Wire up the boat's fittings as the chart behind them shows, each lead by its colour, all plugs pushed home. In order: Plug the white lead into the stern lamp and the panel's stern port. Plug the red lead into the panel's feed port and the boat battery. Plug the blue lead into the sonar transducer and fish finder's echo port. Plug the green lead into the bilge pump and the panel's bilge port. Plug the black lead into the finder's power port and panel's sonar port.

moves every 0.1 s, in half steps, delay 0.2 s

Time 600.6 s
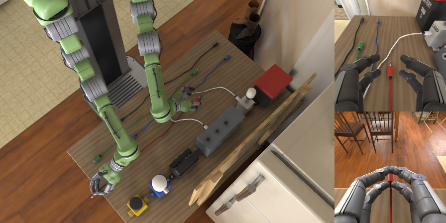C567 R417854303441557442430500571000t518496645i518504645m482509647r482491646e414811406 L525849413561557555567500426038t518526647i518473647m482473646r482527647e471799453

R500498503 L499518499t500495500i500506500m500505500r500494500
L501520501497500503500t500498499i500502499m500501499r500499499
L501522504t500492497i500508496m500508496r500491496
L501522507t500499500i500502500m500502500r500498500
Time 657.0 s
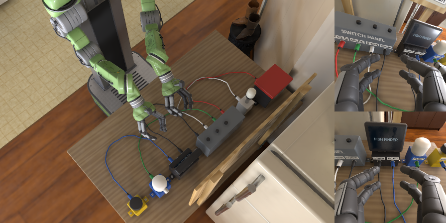C567 R482829360549561438426492433040t519472646i518528647m482528647r482472647e403819452 L509829386543558431430474434040t519528647i518472647m482472647r482528647e471821500

done
